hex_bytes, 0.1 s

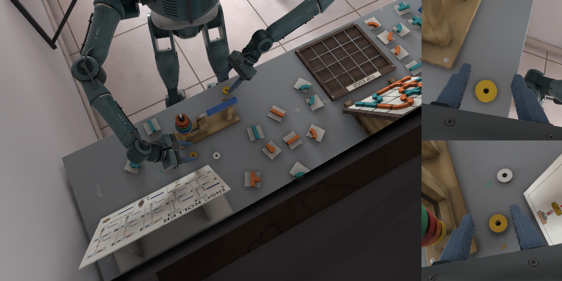R -95 926 292, 67 71 22, 30 1 -95, 48. L 37 924 564, -59 70 -40, -56 -1 83, 54. Base. Camera 981, -2 94 34, 100 2 0

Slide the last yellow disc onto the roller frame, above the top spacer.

8008008008008008009167F48007FA7EE80380F835800800800
